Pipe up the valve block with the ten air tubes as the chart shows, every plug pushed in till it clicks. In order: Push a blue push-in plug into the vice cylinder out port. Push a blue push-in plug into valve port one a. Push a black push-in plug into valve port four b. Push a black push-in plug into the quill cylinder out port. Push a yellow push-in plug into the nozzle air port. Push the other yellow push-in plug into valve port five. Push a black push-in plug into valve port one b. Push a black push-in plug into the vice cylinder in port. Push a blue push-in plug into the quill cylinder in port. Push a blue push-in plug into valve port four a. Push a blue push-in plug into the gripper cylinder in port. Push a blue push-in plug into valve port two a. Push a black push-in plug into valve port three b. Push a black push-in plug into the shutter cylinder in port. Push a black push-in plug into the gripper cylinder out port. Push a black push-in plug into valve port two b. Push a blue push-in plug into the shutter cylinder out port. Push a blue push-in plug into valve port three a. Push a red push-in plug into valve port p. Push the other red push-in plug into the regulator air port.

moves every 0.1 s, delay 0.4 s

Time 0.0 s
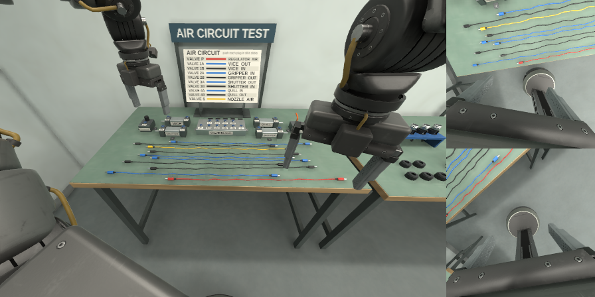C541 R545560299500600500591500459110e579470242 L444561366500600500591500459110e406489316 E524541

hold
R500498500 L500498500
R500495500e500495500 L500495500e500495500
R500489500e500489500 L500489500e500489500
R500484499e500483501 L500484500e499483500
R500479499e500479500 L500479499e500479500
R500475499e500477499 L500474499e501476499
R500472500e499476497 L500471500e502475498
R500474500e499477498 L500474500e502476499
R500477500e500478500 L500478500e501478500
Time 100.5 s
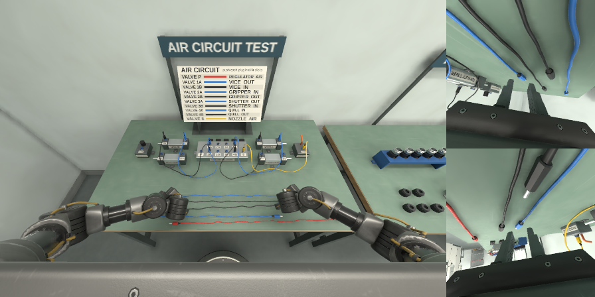C552 R598686325567564537451500587028e618624265 L424686324438564546440500420030e389624277 E500552

R518515510500499500500
R510517506
R504512502
R501505500 L499500500
R499502499
hold
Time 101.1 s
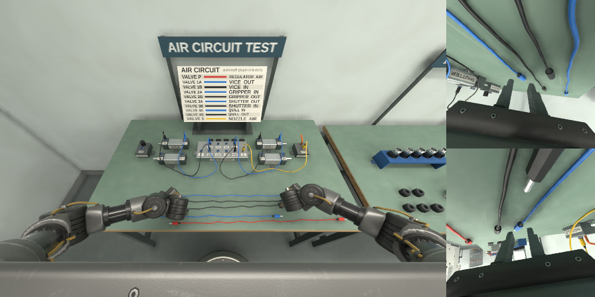C552 R603689328567564538450500587028e620620270 L424686324438564546440500420030e389624277 E500552

hold
R499502499500500501472
hold
hold
R499502500
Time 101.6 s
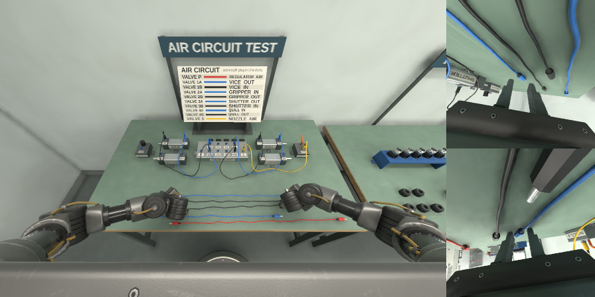C551 R605692329567564538450500587028e620619273 L423686324438564546440500420030e389623277 E500552

hold
hold
hold
hold
L495505508
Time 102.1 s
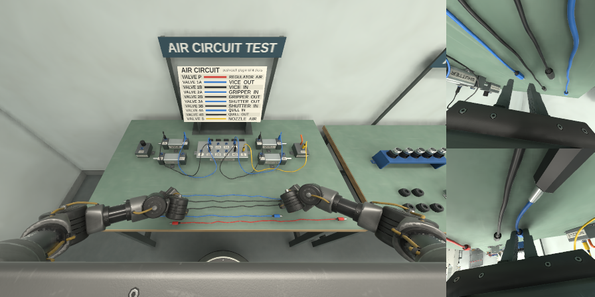C551 R605692329567564538450500587012e620619274 L424686324438564546440500420030e389624277 E500552

L491510514499500499500
L490514513
L493516508
L497512504
L500506501
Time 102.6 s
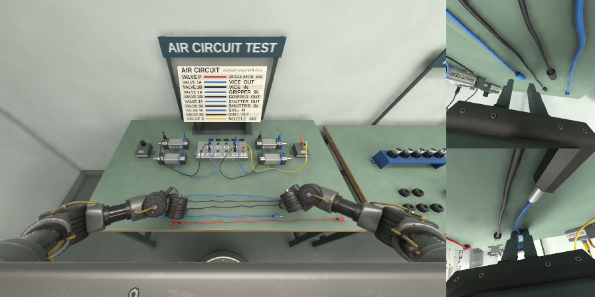C551 R605692329567564538451500587012e620619273 L422687326438564546441500420030e389623278 E500552

L501502500
hold
hold
L501502500500500500470
hold
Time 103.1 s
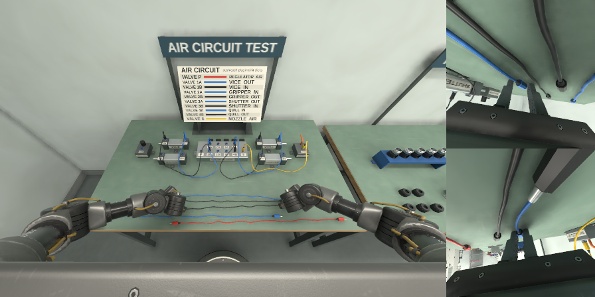C551 R605692329567564538451500587012e620619273 L420692329438564546441500420030e390622280 E500552

hold
hold
hold
hold
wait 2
R498496502 L501496502500500499500
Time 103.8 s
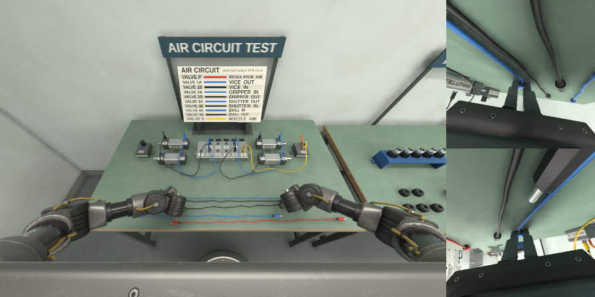C551 R604692329567564538450500587012e620619274 L420692329438564546440500420012e390622280 E500552

R498489504501499502500 L504489504501500497500
R501475510506500506500 L508475511507500492500
R503464516511501513500 L514464519513499485500
R506457525516503521500 L522456532518498475500
R506455532518504527500 L528454542521497468500
R504458538518506531500 L534457548521496463500
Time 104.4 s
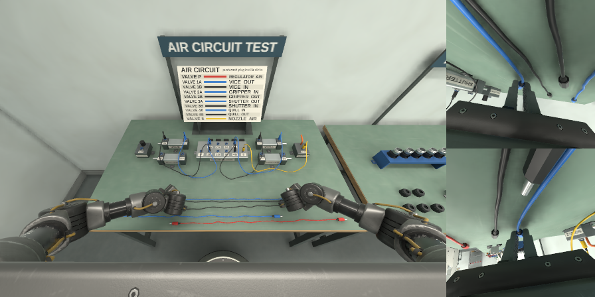C552 R604689329565565539450498586012e621619271 L421689329440565546441503420012e389622278 E500552

R500462539516507533500 L538461551519496460500
R496467538513510535500 L542467552514494458500
R492471537510513537500e503495501 L546471553510493457500
R488478536506516538500 L549478552505491456500
R484482535503517537500 L551481553501490457500e533522506
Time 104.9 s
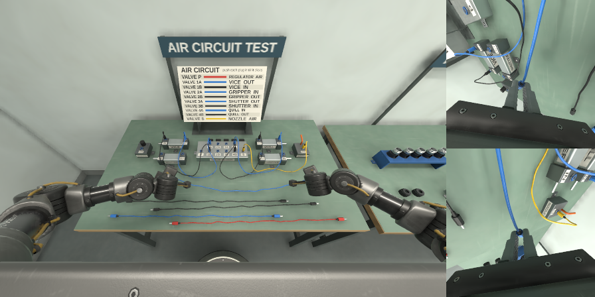C551 R606669344540574555467456583012e635607267 L434668348471569566460554426012e380610286 E500552

R480487535500519538500 L553487552495487458500
R477490534497520538500 L554490550491485460500
R476491532495521537500 L554492547486482462500
R475490530494522536500 L552493543482479464500
R475491528493521533500 L549494538479477469500
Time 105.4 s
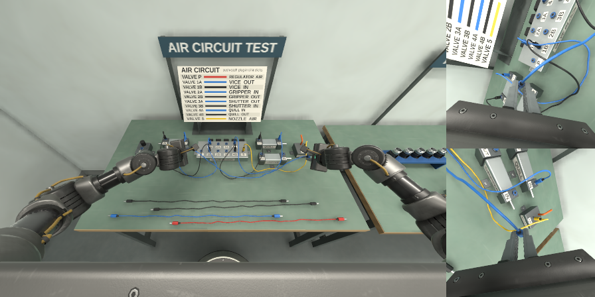C551 R600657363504580559524441577012e636604269 L458656375511567573521570432012e388613290 E500552

R476495525493519530500 L546497532479478474500
R482507519494514523500 L537509523482482481500
R488522513496509515500 L525524514487487488500
R494535506498505508500 L512538506493493494500
R497542501 L504544501498497497500
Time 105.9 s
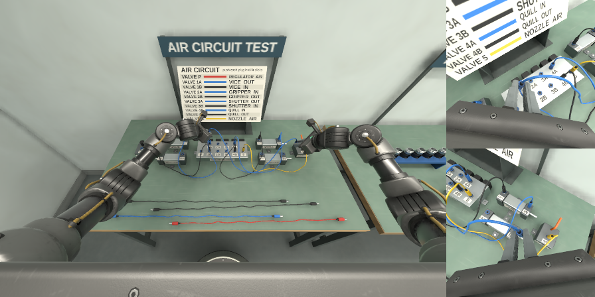C552 R587652379473579555579486559012e623609283 L485652399531574560578516439012e426615305 E500552

R499537499 L499539499
R500526499 L500527498
R501513499 L500514498
L500506499
hold
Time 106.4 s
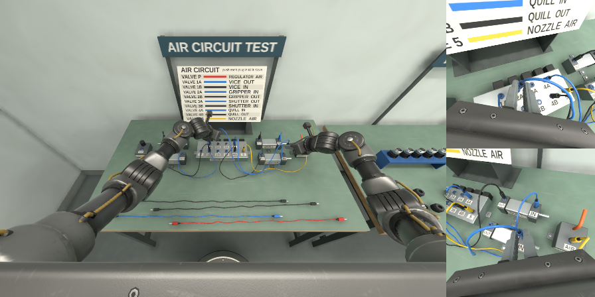C552 R583666383466576555585501553012e617613284 L492667403534576555586499449012e437613307 E500552

hold
hold
R500500500 L500500499
R500501500 L500501499
R500504499 L500505498
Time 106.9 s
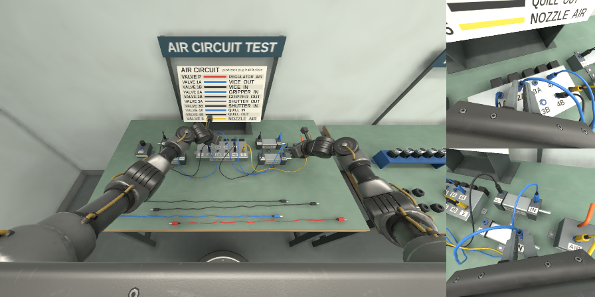C552 R584671383466576555585500553012e615616283 L492672403533576555586500449012e438613307 E500552

R499508499 L501509498
R499512500 L501512498
R500513500 L500512499
L500508500
R500504499 L500505499499500501500
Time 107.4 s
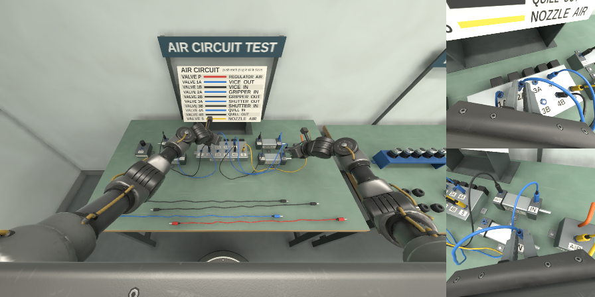C552 R584672383466576555585500553012e615616283 L492673402533576555586500449012e438614307 E500552

hold
hold
R500508499 L499508499
R500513499 L499513499
R500516499 L499516499
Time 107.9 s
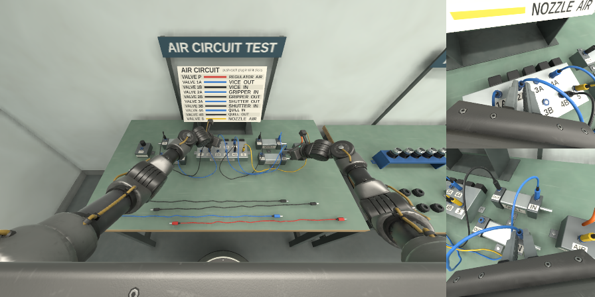C551 R584676383466576556585500553012e614617283 L493676403533576556586500449012e440614307 E500552

R500517499 L499517499
R500517499 L499517499
hold
hold
hold
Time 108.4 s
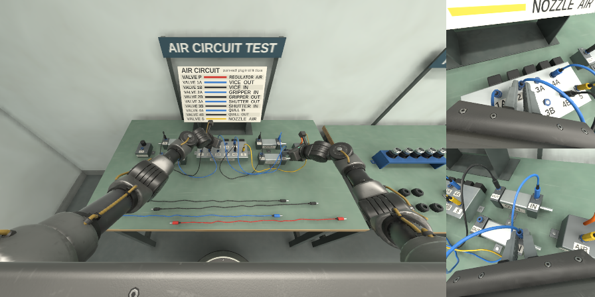C551 R584677384466575557585499552012e614617285 L493678404534575557586500449012e442613309 E500552

R500507499 L499507499
R500503499497500499510 L500502499497500501510
R500501499 L500501499
L500501499498500501500
hold
R501498499 L499497498
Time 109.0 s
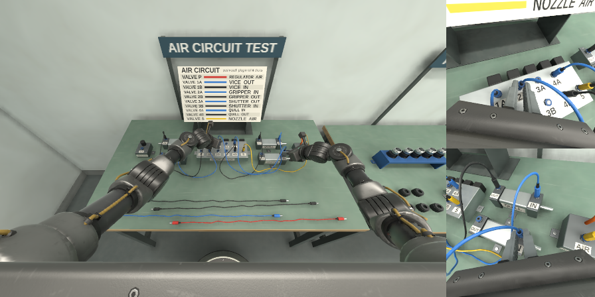C551 R584678384466575557585499552012e613618283 L493679403534575557586500449012e442613308 E500552

R504488493 L495488493
R509474486 L491475486
R514457476 L486457476e466518483
R517446471 L483446470
R516449473 L483449474
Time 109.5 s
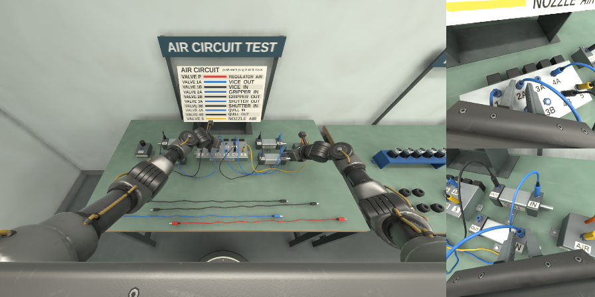C552 R584677382466576555585500552022e614617282 L492677401533577555586500449022e439615305 E500552

R511462482 L488462482
R505480492 L494480492
R502494499499499500500
R500500501
hold
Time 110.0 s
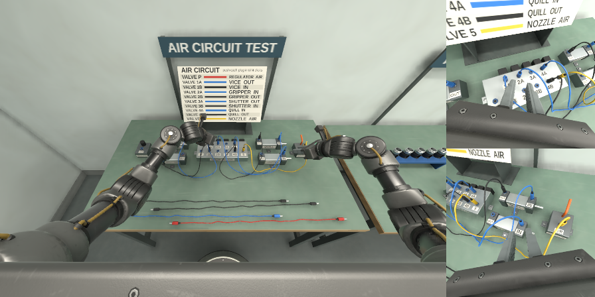C551 R591656371467576556585499552022e626613275 L485657391533576556586500449022e428621300 E500552

hold
hold
hold
R500500500 L501500500
hold
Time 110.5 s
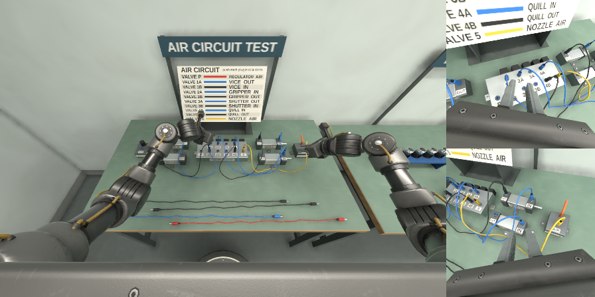C552 R592653370466577555585500553022e629610273 L484653389533577555586500449022e427622298 E500552

R499499499 L500499499
hold
hold
hold
B496500500
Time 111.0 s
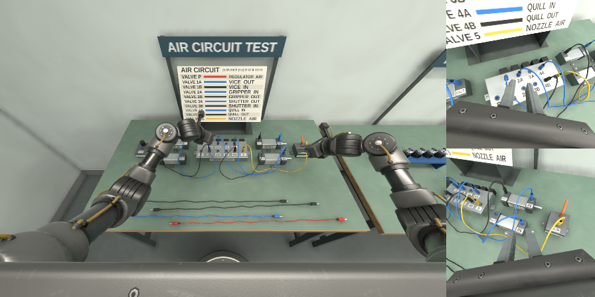C552 R592653370466577555585500553022e629610273 L485653389533577555586500449022e427622298 E500552

B485500500
B470500500
B457500500
B448500500
B445500500
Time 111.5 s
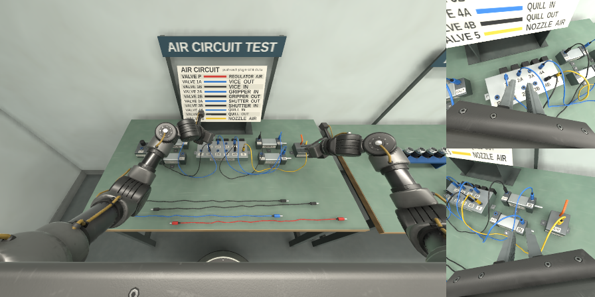C552 R591653369466577554585500553022e629610273 L485654388533577555586500449022e427622298 E500552

B447500500
B454500500
B466500500
B481500500
R500502503
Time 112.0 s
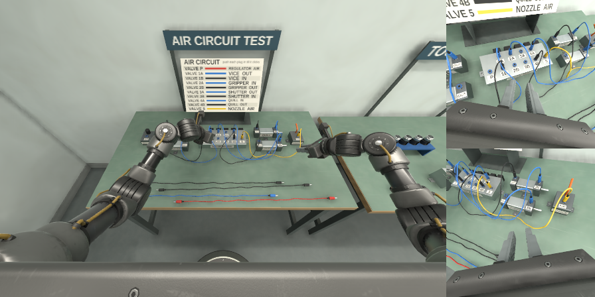C551 R591652370466576555585499553022e629610278 L485652389533576555586500449022e427622303 E500552

hold
hold
hold
hold
hold
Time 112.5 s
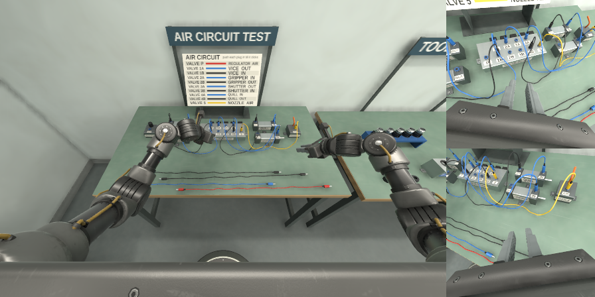C551 R591652370466576555585499553022e629610274 L485653389533576555586500449022e427622299 E500552

hold
hold
hold
hold
hold
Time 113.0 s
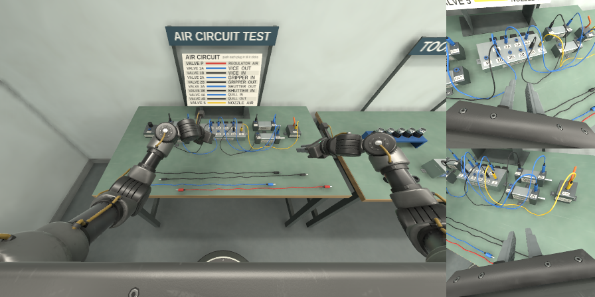C551 R591652370466577555585500553022e629610274 L485653389533577555586500449022e427622299 E500552

R498505499501497495500 L491505497500501505500
R495514500501494488500 L480513496500503512500
R490526501502489478500 L462524494498506521500
R487535501501485470500 L446533491496509529500
R484539500499484465500 L435537487492511534500
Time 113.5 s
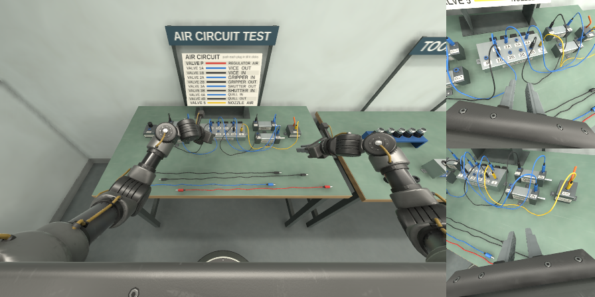C551 R592653370467577555585499553022e629610273 L484653389533577555586500449022e427622299 E500552

R483538500497484462500 L430537484489511536500
R482536498494484460500 L429534483486512536500
R482533497490485460500 L429531481483512536500
R481529495486486460500 L428527479479513535500
R480524493484487461500 L428523476477514534500
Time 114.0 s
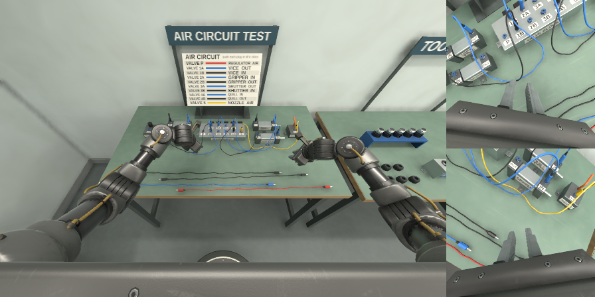C552 R586668370492586550562465570022e623613278 L461668384503589546570532436022e419619300 E500552

R479517490481488463500 L429518474475515532500
R478512486478488464500 L431514471474515531500
R478507483475489467500 L435509469473515529500
R479503481475491471500 L442505470475514525500
R483500483479493479500 L457501477480511519500
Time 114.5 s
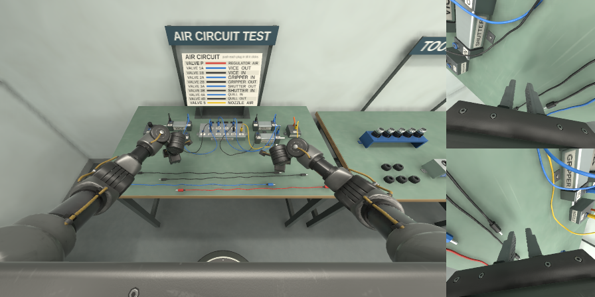C552 R577683367540584536512456589022e601616295 L425682373456587522529537412022e414612305 E500552

R488498487485495486500 L472500484486508513500
R495499493493498493500 L488499491
R499500497 L497499496498501503500
hold
hold
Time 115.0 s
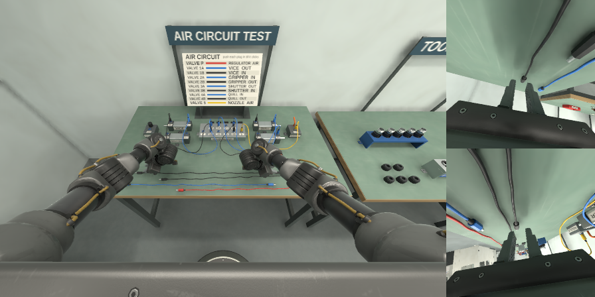C552 R568686360573566516483495598022e566615306 L396685360426567505497504400022e415610307 E500552

hold
hold
hold
R500500500 L500500500
hold
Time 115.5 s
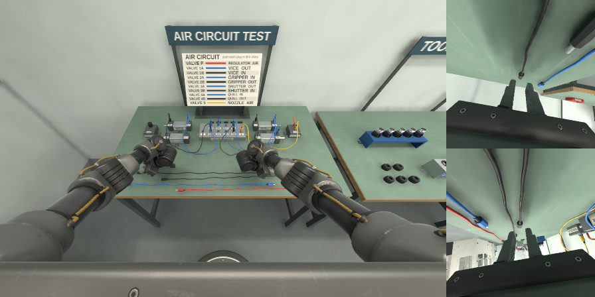C552 R566686359576564514481500598022e561614306 L394685359423564504495500400022e414610307 E500552

hold
R510505504499503500500 L486506501500499499500
R520509508499505501500 L475512501500498499500
R520510507 L476517501
R511509504 L489517501
R504506505 L497512500
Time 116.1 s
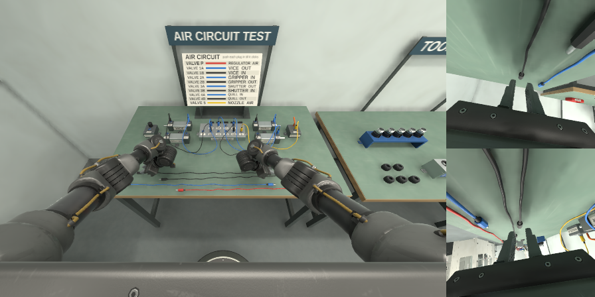C552 R567686359576564514482500598022e561613307 L394685359423564504495500400022e413609307 E500552

R502503508 L500506499500500499478
R501505506
R500509504
R500510502
hold
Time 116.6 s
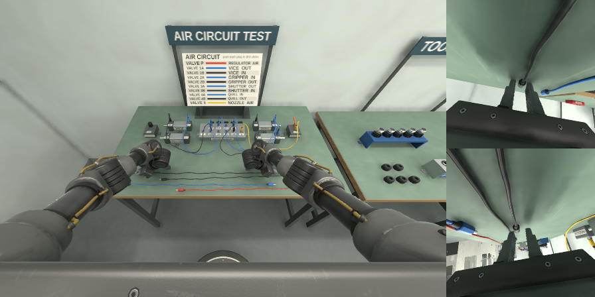C552 R573690362576564510486501599022e562611309 L386692359423564502497500400022e413609307 E500552

R501510502501500502477
R501509504
hold
R500501500500499500500
hold
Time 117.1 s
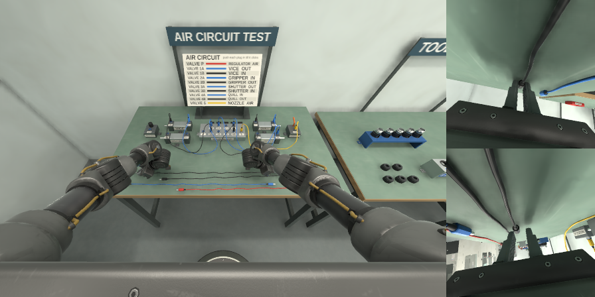C551 R574691364577563510486501599023e559610311 L386693360424565502497500400012e414610309 E500552

hold
hold
hold
R499497501500501500500 L500497502
R497490502501501501500 L501490504502500499500
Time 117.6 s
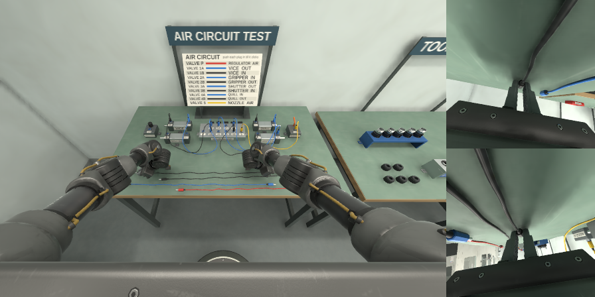C551 R573692364576564511486500599012e559611309 L386692359424565502497500400012e413610307 E500552

R492478509505504504500 L498477512507500496500
R487469516510507508500 L496467521513500492500
R478461526517512514500 L492459530521499485500
R472459531523516519500 L491457535526498478500
R465460532525518524500 L495458531528496472500
R459462530526518527500 L503461524527494468500e447485473
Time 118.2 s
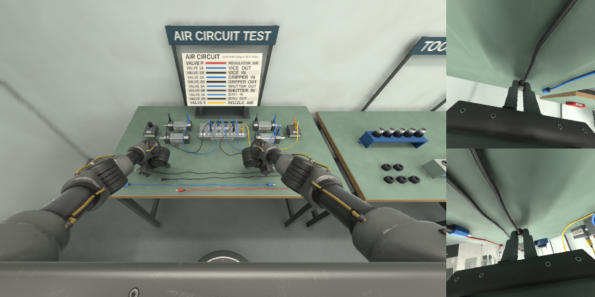C552 R572688364575566511488497599012e561610309 L386688361425566505497504400012e409608306 E500552

R455466524525517530500 L512466512523493466500
R452470518524516532500 L519470504519491463500
R448474511521514534500 L526474496516489461500
R444478505519513535500 L530478492512487461500
R441482498516512537500 L534483489508486460500
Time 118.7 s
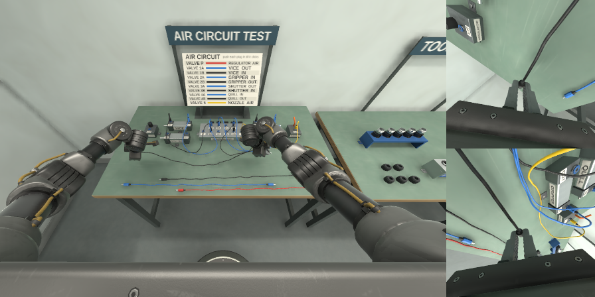C552 R557669379552582522521462590012e566607312 L384668376454582533512543411012e383601298 E500552

R439485493514512538500 L537485490505485460500
R441489489510510538500 L538487492502485462500
R444491486507509536500 L537488495499485465500
R457494487504506529500e497518477 L529491498498488473500
R471497490502503520500 L520494500498492481500
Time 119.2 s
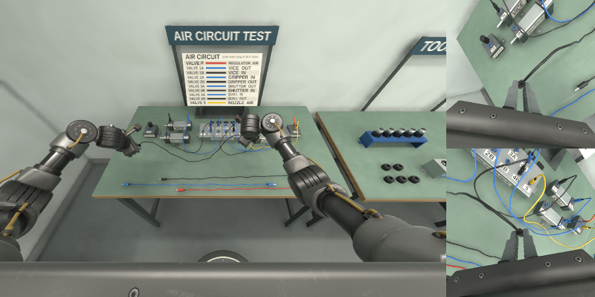C551 R527655384504588547571465561012e566620301 L399655374505585552563537432012e370604281 E500552

R485500495501501510500 L509497500499496490500
hold
R499500499500500501500 L501500500
R500500499
hold
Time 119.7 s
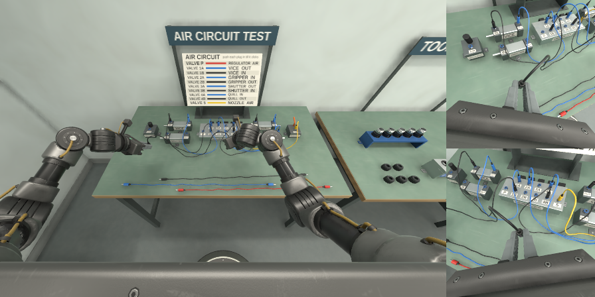C551 R506651379471578556587497550012e564628292 L412650372532577555585502447012e371608277 E500552

hold
hold
B503500500
R500500500 B512500500
B525500500
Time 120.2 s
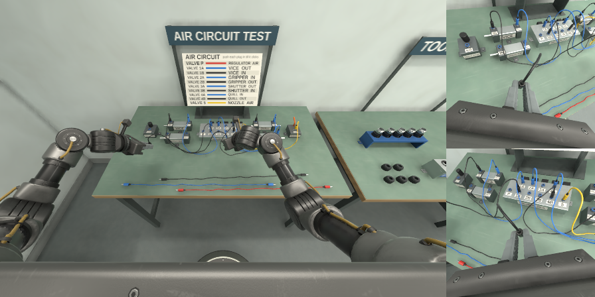C552 R505651378468577556587500549012e564628290 L413650372534576555585500448012e372609277 E500552

L500502504 B539500499
B550500499
L500503505499500500500 B557500499
B559500500
B558500499
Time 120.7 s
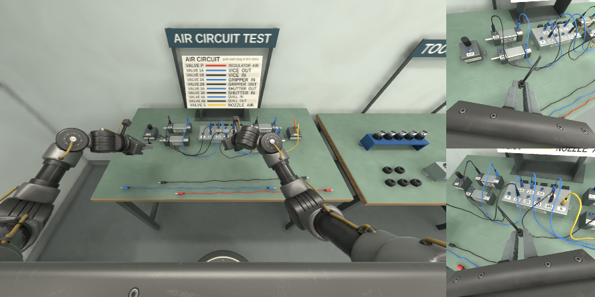C551 R505651379468576556587500549012e564629293 L413649373534576555585500448012e372609279 E500552

B553500499
B545500499
B534500500
B520500500
hold
